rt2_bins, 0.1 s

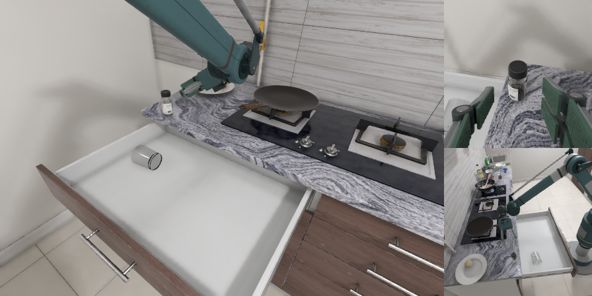R 966 221 1013, -7 83 -56, 100 8 0, 76. Camera 304 -317 1359, 71 38 -59, 49 -87 3

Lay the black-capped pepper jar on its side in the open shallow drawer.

0 128 135 124 128 128 128 136
